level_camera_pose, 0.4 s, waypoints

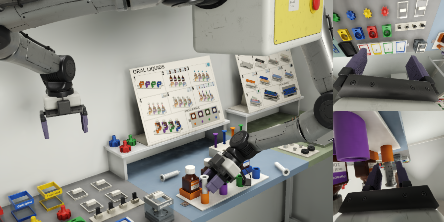R 105 569 1087, -72 63 -29, 38 1 -92, 37. L -299 327 985, 0 100 0, 93 0 37, 94. Base. Camera 1486, -1 28 96, 100 5 0
R526642522428563471538501408037 L425582496500600500593500537094 B500500500

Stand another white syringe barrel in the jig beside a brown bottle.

R525629523431566471540501408033
